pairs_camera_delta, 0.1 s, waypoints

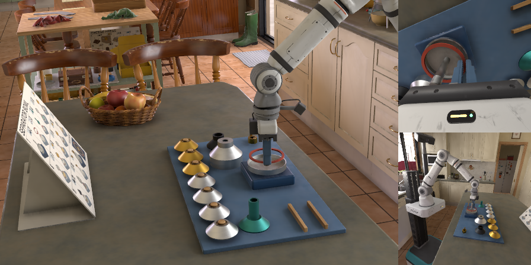R 181 70 1544, 6 92 38, -6 38 -92, 6. Base. Camera 1646, -5 -92 -38

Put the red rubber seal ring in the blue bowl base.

position x=+1 y=+16 z=+7 rotation rx=+0.2 ry=+0.1 rz=-0.2 grip=+16 | base forward=+0 left=+0 turn_left=+0.0
